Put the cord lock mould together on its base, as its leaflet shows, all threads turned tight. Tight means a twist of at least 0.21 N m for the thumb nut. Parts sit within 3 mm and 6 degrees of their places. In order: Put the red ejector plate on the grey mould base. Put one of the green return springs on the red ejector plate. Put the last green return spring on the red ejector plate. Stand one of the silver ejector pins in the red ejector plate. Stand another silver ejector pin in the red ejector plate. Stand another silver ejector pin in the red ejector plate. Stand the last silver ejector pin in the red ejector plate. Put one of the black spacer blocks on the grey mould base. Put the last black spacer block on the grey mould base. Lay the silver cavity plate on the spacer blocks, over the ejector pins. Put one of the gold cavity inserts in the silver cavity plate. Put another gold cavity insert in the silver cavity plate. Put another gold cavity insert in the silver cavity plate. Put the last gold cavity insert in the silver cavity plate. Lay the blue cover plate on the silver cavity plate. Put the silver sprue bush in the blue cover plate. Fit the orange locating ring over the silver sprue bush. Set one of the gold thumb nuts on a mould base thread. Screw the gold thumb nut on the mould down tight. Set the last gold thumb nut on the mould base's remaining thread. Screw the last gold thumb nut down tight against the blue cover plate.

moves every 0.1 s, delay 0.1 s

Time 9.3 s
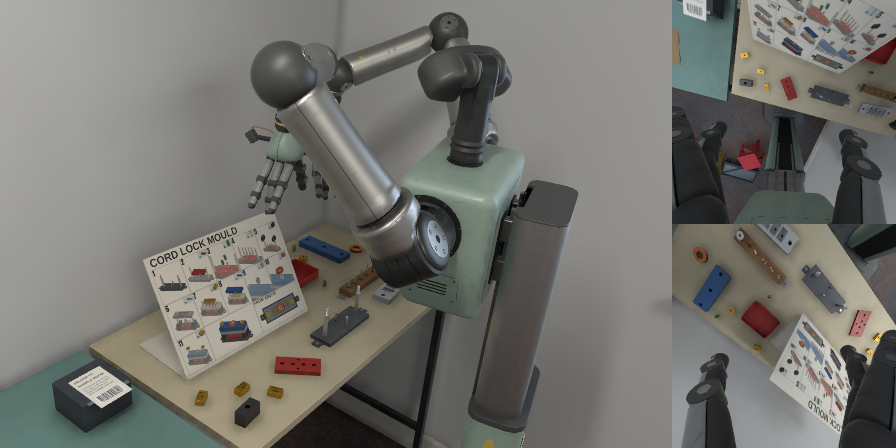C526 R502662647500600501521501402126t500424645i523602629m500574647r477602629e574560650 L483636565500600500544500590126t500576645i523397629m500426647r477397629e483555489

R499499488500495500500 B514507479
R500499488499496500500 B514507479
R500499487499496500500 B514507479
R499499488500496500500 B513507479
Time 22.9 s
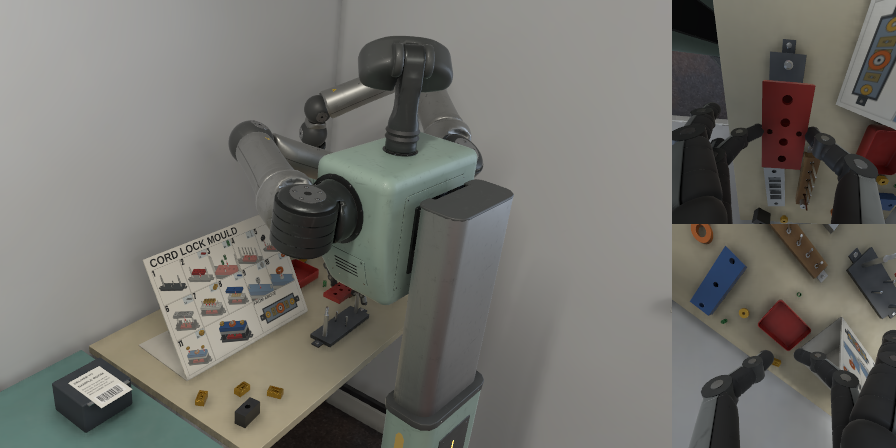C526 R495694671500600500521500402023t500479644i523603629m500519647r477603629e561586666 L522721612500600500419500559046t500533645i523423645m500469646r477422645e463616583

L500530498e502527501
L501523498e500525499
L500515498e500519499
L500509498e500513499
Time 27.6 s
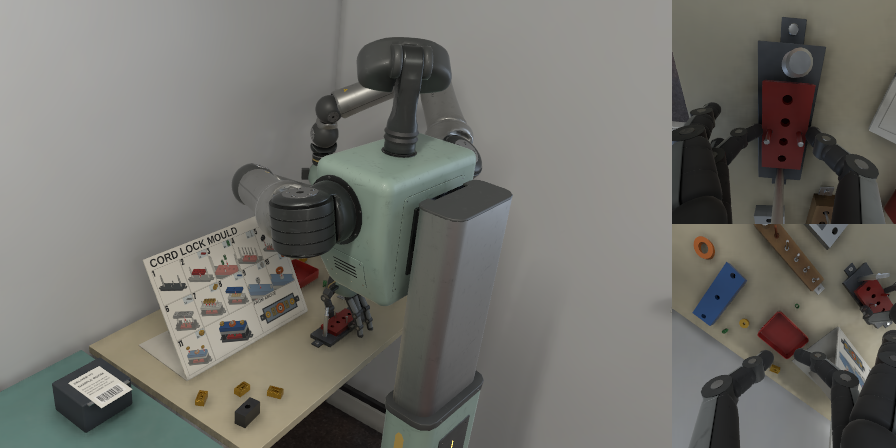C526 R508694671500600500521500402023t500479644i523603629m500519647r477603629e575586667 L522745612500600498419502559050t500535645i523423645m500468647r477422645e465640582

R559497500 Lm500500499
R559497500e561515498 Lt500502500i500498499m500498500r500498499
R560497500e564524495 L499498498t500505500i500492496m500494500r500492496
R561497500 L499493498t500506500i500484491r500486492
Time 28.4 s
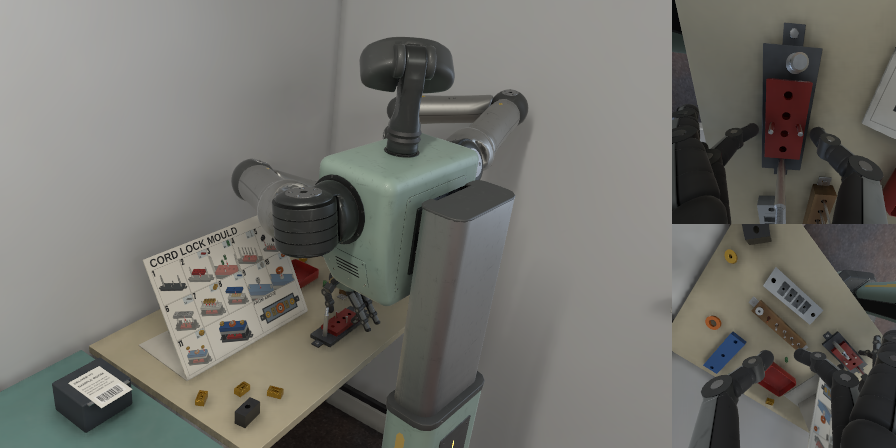C526 R552693671498600500521501402023t500479644i523603629m500519647r477603629e622607660 L523740612500600498419501559060t500540645i523403634m500462647r477405636e464638582

R516498500e513497491 L498486498501500500500i500497497
R517497500500500499500e514495490 L500486499t500501500i500496496
R519498499e513494489 L501486499i500496496r500496496
R520498499e511482487 L502485499501500501500r500496496
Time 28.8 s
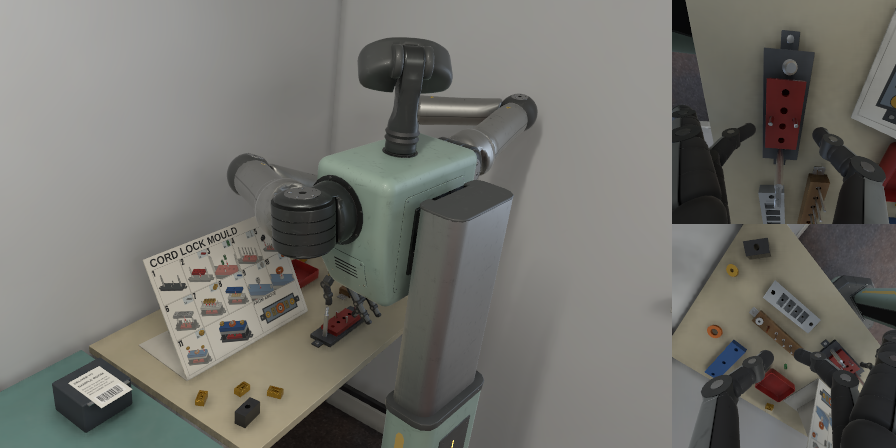C526 R559692671500600500521500402023t500479644i523603629m500519647r477603629e628608656 L522734612500600499419501559066t500543645i523401633m500459647r477401633e462635582

R519498499e509471485 L500485498
R512498498e506478489 L500490498
R504499498 L500496499
Li500496496
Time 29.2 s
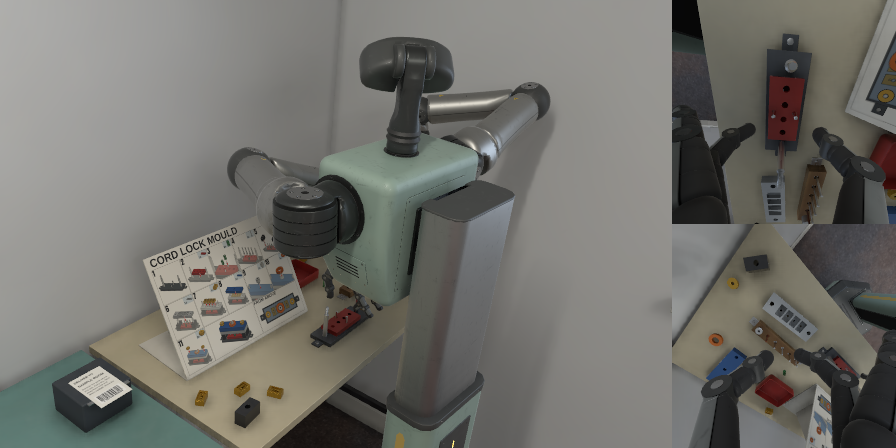C526 R566692671500600500521500402023t500479644i523603629m500519647r477603629e632599650 L522730612499600500419499559066t500543645i523402633m500459647r477402633e462631583

hold
hold
hold
L500499497i500496496
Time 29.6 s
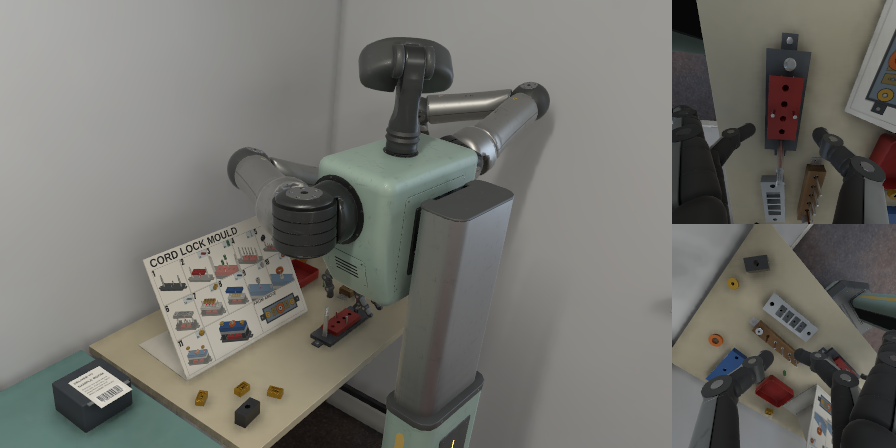C526 R566692671500600500521500402023t500479644i523603629m500519647r477603629e632599650 L522729612499600500419500559066t500543645i523402633m500459647r477402633e462631583

hold
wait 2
Li500496496
R500500498500501501500
R498502498499502501500
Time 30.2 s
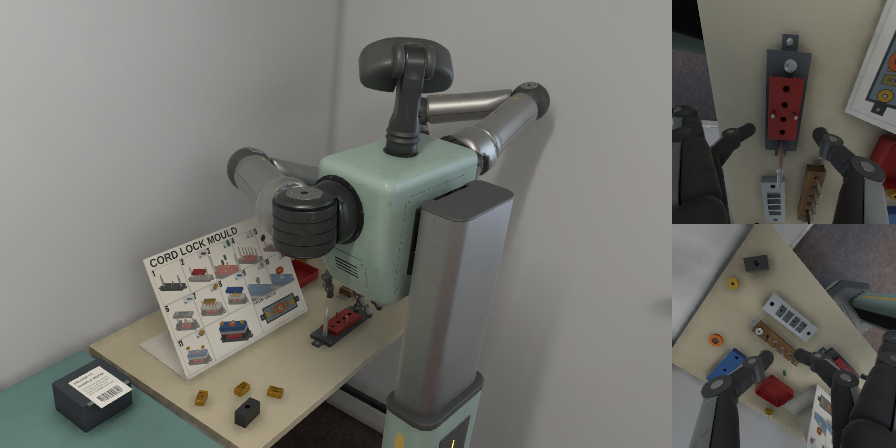C526 R565692671500600500521500402023t500479644i523603629m500519647r477603629e632598650 L522729612499600500419500559066t500543645i523402633m500459647r477402633e462631583

R496504498498502502500e502511503
R495507498497503503500e503516503 Li500496496
R493509498497504504500e503518503
R490511497496505505500e502521504
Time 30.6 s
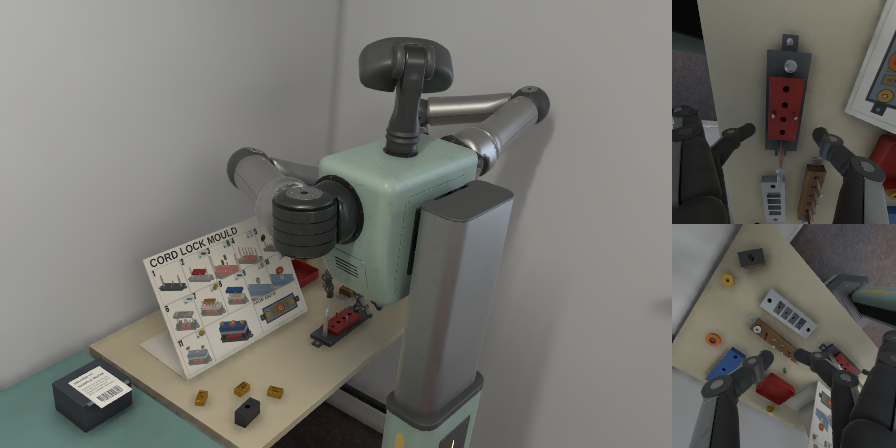C526 R564695671496600497517497401023t500479644i523603629m500519647r477603629e633604651 L522729612499600500419500559066t500543645i523403634m500459647r477402633e462631583

R487513496495505505500e500524506
R484515495494505505500e499526507
R480516494494504506500e494530508 Li500496497
R476517494493504506500e492532510
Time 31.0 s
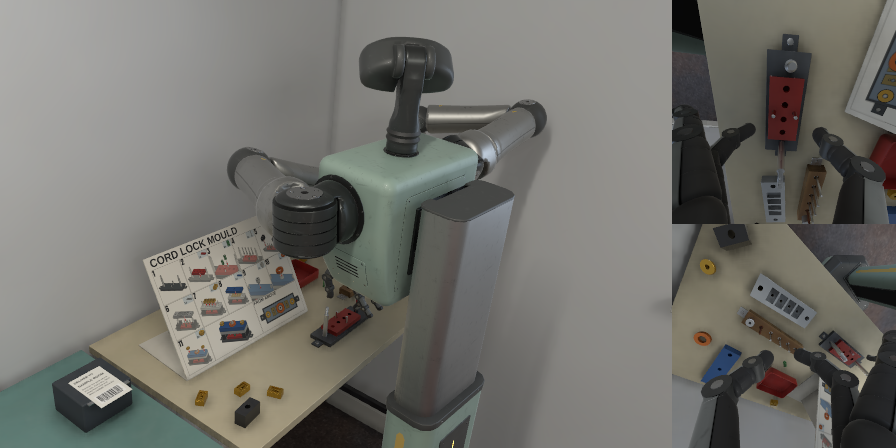C526 R557701670488599489510490401023t500479644i523603629m500519647r477603629e633615654 L522730612499600500419500559066t500543645i523403634m500459647r477402633e462631583

R472517493493503505500
R469518490493502504500 Li500496496
R466517489494501504500e479528514
R464516489494500504500e476522514 Li500496497
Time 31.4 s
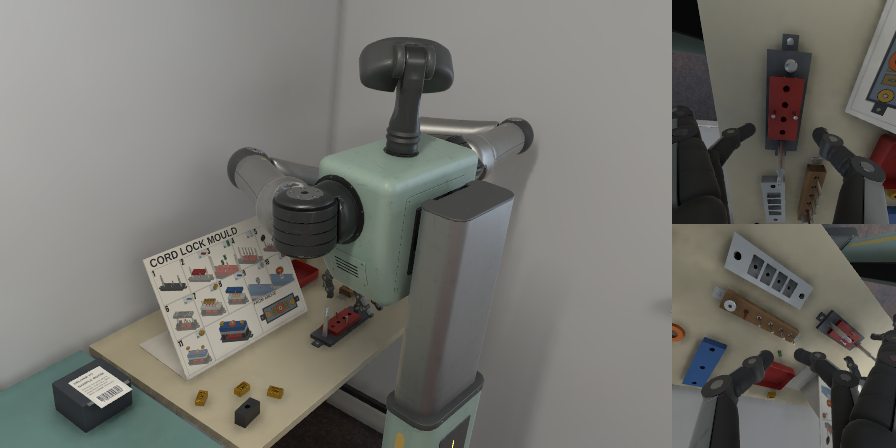C526 R546708668480596480507482402023t500479644i523603629m500519647r477603629e628626658 L522729612499600500419500559066t500543645i523400632m500459647r477402633e462631583

R462513490495499503500e469521516
R461511489496497501500e465518516
R462510489497496500500e462511516 Li500499499
R462508492499496499500e460506515
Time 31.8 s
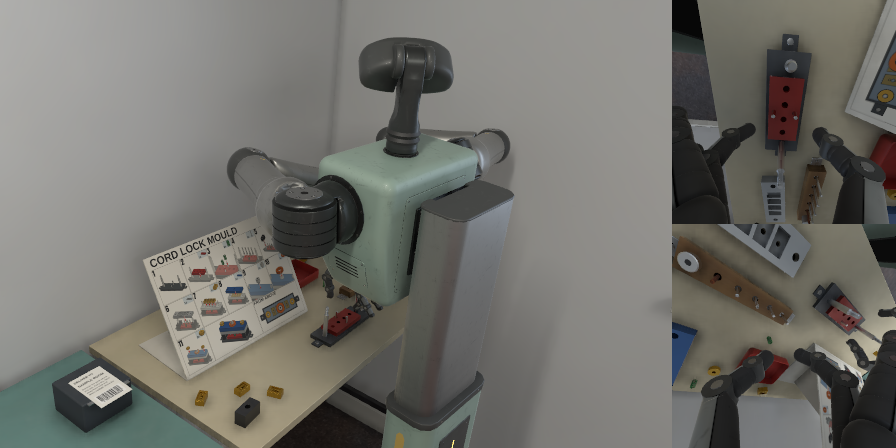C526 R529715664477593472510474404023t500479644i523603629m500519647r477603629e615635665 L522729612499600500419500559066t500543645i523398629m500459647r477402633e462631583

R465505494501496498500e458501514
R467503496503495497500e456494513
R470501499504495496500e456490511
R473499503506496496500e460488508
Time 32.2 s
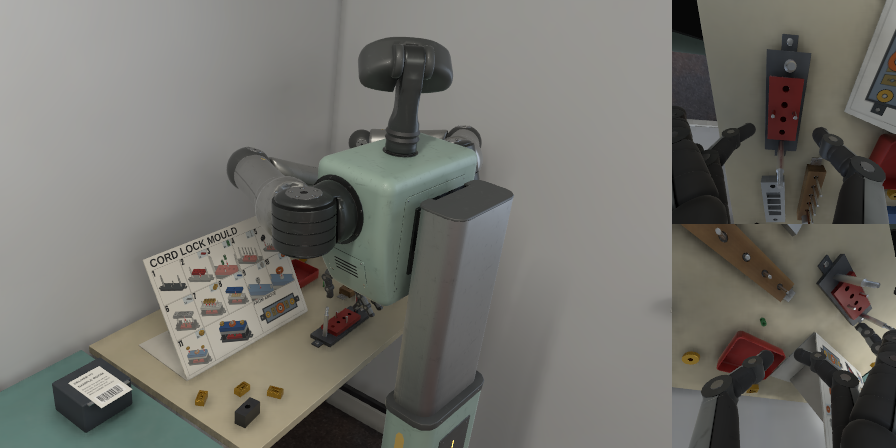C526 R512718662483594471517474405023t500479644i523603629m500519647r477603629e592634673 L522729612499600500419500559066t500543645i523398629m500459647r477402633e462631583

R476496507507496496500e461485506
R479494510508496496500e464481504
R482493512509497496500e467478502
R485491514509497496500e470478500
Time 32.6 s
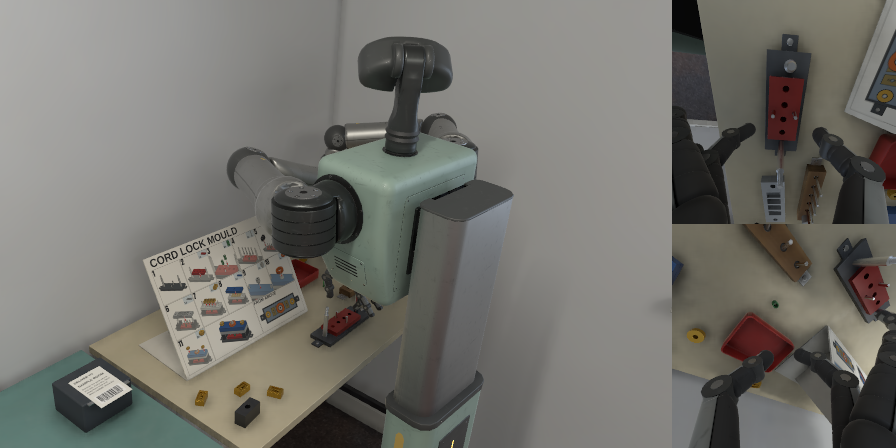C526 R503717666490597478520481404023t500479644i523603629m500519647r477603629e580628675 L522729612499600500419500559066t500543645i523398629m500459647r477402633e462631583

R487489515509498496500e472479498
R490490515509499496500e476480498
R492490515508499497500e480482497
R494490513507499498500e485485497
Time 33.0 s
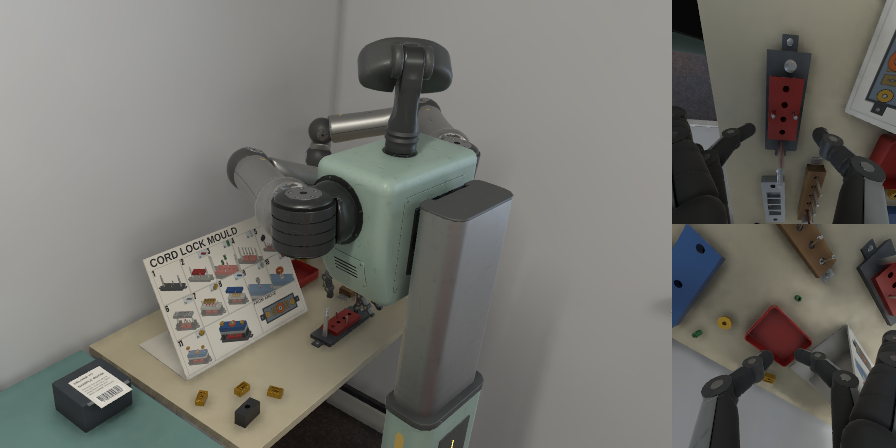C526 R497714673497600491522492403023t500479644i523603629m500519647r477603629e569619675 L522729612499600500419500559066t500543645i523398629m500459647r477402633e462631583

R495491510506500498500e486489497
R497493506504500499500e491493498
R499496503e493496498
R500498501501500500500
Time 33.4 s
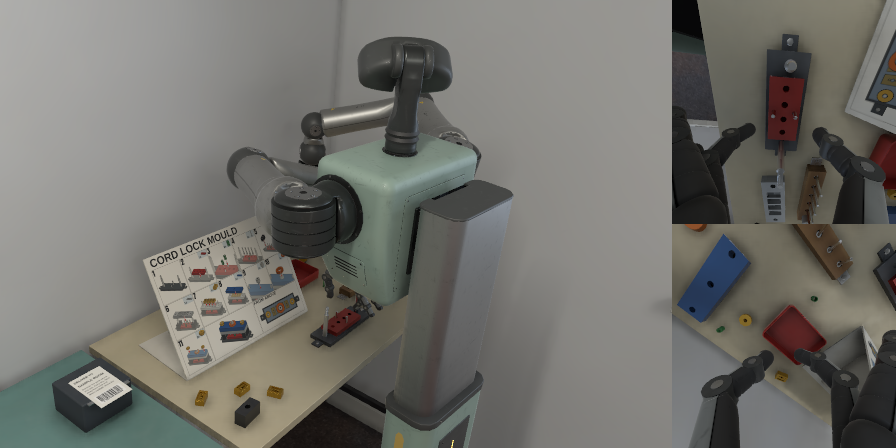C526 R495710679500600499523499403023t500479644i523603629m500519647r477603629e564614674 L522729612499600500419500559066t500543645i523398629m500459647r477402633e462631583

R500499499
hold
hold
R499504504500501500500 L497496495
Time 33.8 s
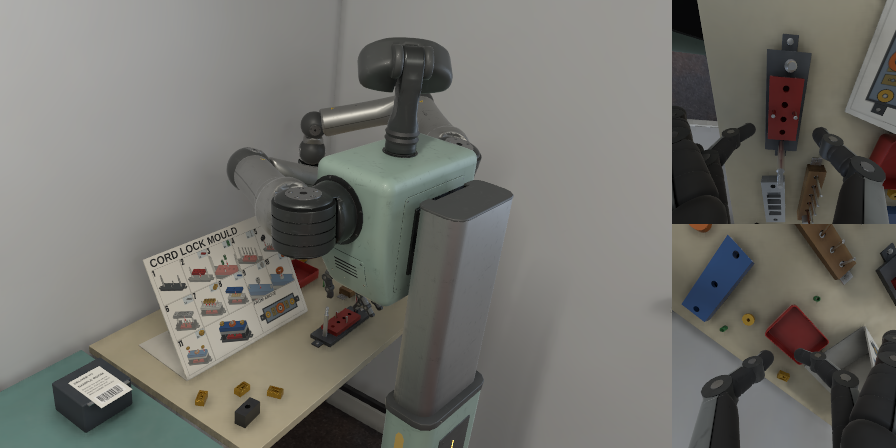C526 R495710679500600499523500403023t500479644i523603629m500519647r477603629e564613674 L522729612499600500419500559066t500543645i523398629m500459647r477402633e462631583

R496511513499502501500 L493491492
R492521525499503502500 L486483487501500500500e483480493
R488529536498505504500 L480477481e478470491
R486534542498506504500 L478474478e475468487
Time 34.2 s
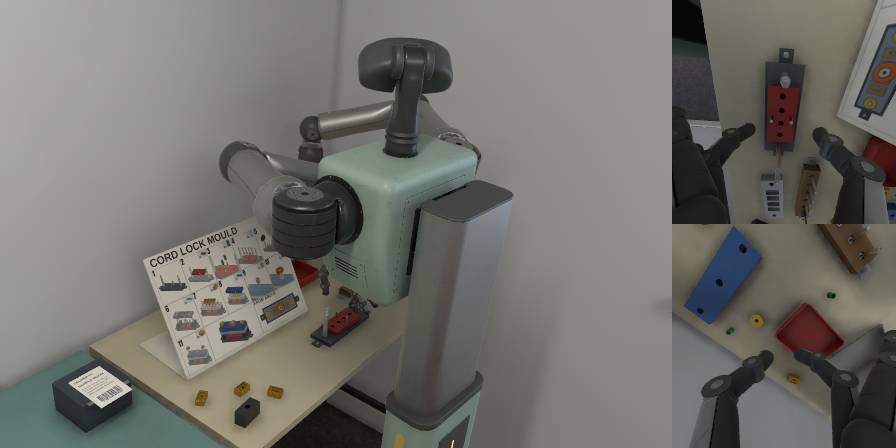C526 R493717688498600498519498402023t500479644i523603629m500519647r477603629e561616674 L518724608499600501419499559066t500543645i523398629m500459647r477402633e458627581

R486536545498506504500 L479475478500500499500e478468485
R486534542498506505500 L485482483e484476488
R488531539498506505500 L491488489
R491521528499504503500 L497494495
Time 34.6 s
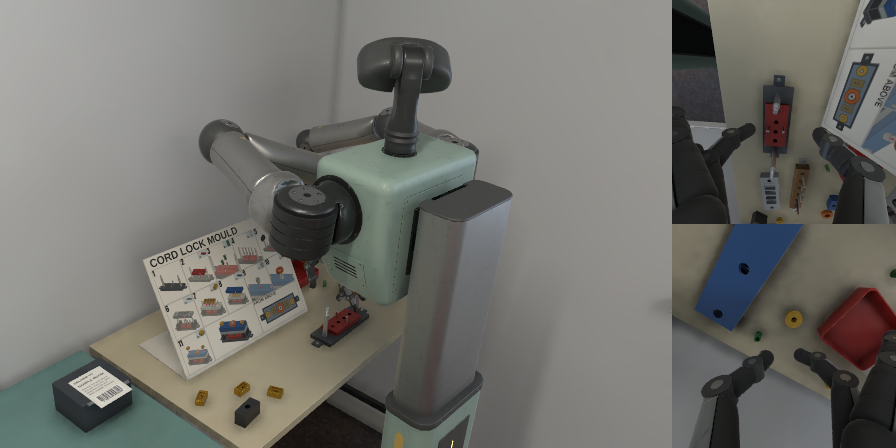C526 R487734709491599493509494401023t500479644i523603629m500519647r477603629e546630670 L509715600500600501419499559066t500543645i523398629m500459647r477402633e448613575

R494511516501502502500 L499498498
R497505508
R499503503500501501500
hold
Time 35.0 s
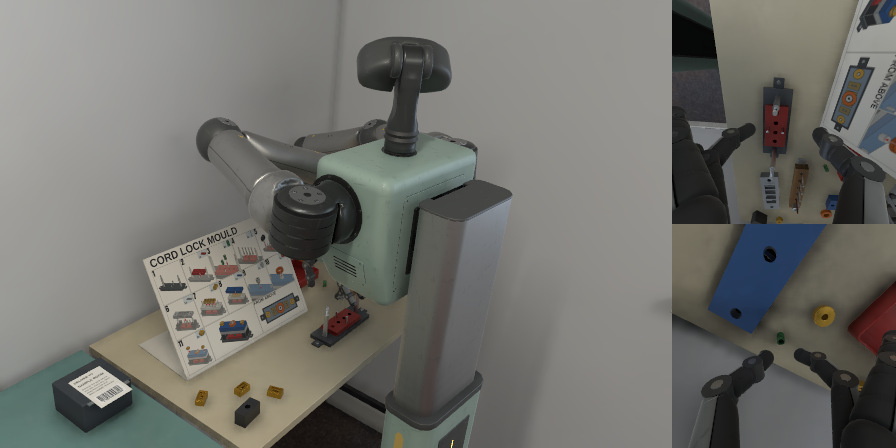C526 R485738715489599493507494400023t500479644i523603629m500519647r477603629e540635667 L509714600500600501419500559066t500543645i523398629m500459647r477402633e447613575

hold
hold
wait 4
R502499497
hold
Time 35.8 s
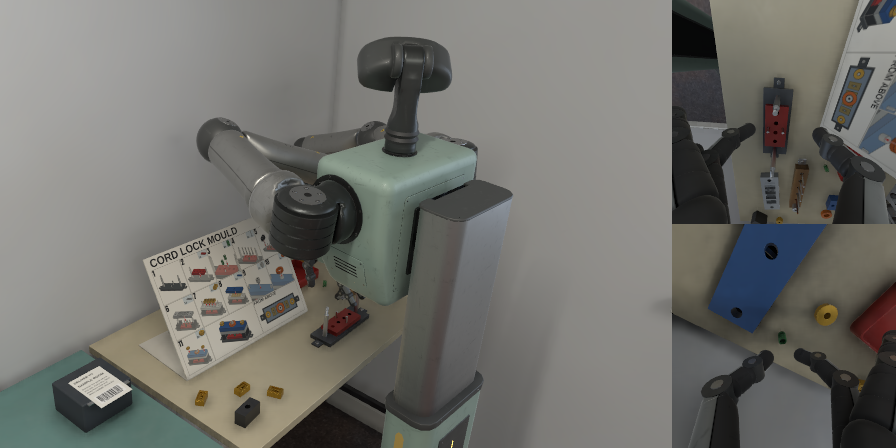C526 R485739715489599493507494400023t500479644i523603629m500519647r477603629e538636666 L509714600500600501419500559066t500543645i523398629m500459647r477402633e448613575

R502498498
hold
hold
R502503497
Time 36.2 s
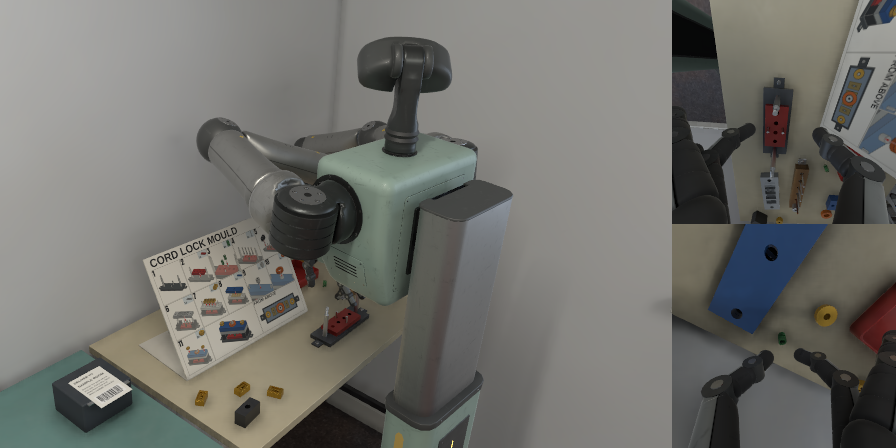C526 R485739715489599493507494400023t500479644i523603629m500519647r477603629e539636667 L509714600500600501419500559066t500543645i523398629m500459647r477402633e448613575

R503508497501501500500
R503514497
R502516498m500498500
R501513498t500504500m500495500
